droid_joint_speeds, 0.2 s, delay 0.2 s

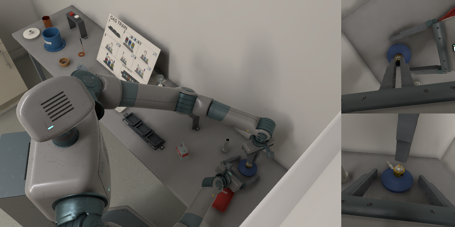R joints 29 0 -56 65 -24 -27 -126, 730 134 866, 81 41 -42, 46 -89 0, 116. L joints 58 14 -58 59 -129 91 141, 737 137 935, 2 0 -100, -96 -27 -2, 12. Torso joints 902. Base. Camera 251 -471 2207, 10 58 -81, 99 -16 1

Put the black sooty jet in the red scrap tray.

[-0.19, 0.36, -0.06, 0.99, 0.20, -0.58, -0.19, 0.09, -0.06, 0.31, -0.37, 1.20, -0.13, -0.12, -0.89, 1.00, 0.000, 0.000, 0.000, 0.00]
